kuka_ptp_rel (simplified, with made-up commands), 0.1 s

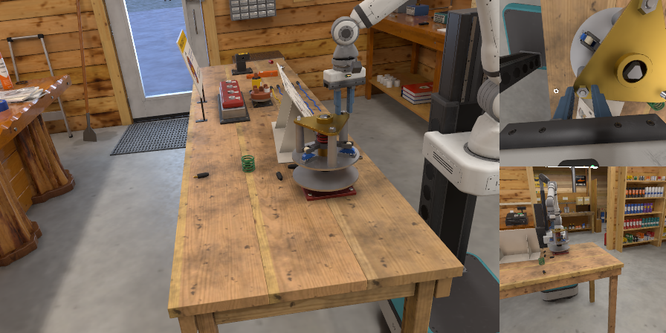R joints 100 11 113 0 56 69, -17 -433 232, 0 0 -100, 19 -98 0, 26. Torso joints 473. Base. Camera 1104 -730 638, -89 0 -45, 5 99 -9

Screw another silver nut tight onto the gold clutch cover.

PTP_REL {A1 0.01, A2 -0.03, A3 -0.01, A4 0.02, A5 0.04, A6 -11.25}
